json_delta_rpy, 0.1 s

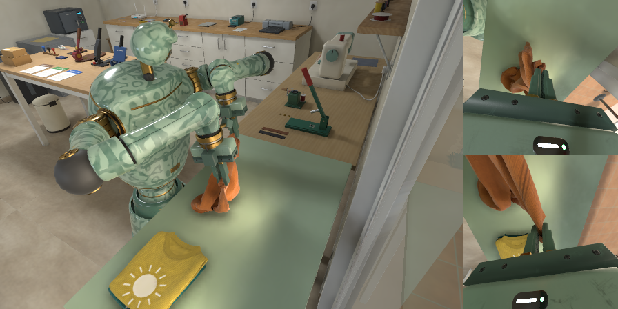R 520 -166 1004, 21 0 -98, 95 25 21, 8. L 429 58 1005, 21 -1 -98, 95 25 20, 3. Base. Camera 836 -614 1492, -43 68 -59, 86 51 -4

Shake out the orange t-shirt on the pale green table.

{"right": {"position": {"x": 1.2, "y": 3.2, "z": 9.9}, "rotation": {"roll": 0.8, "pitch": -1.9, "yaw": -1.0}, "grip": 0.07}, "left": {"position": {"x": 8.2, "y": 4.3, "z": 10.9}, "rotation": {"roll": 0.2, "pitch": -1.5, "yaw": -1.0}, "grip": 0.01}}
